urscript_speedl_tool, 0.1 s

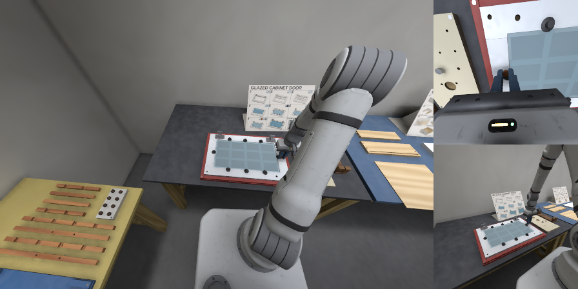R 362 666 454, 0 100 -1, -100 0 9, 12. Base. Camera 738, 0 78 63, 100 0 0

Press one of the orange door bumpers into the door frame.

speedl(in_tool([0.003, 0.234, 0.002, 0.00, 0.00, 0.00]), a=5)
rq_move(255)
set_base([0.000, 0.000, 0.00])
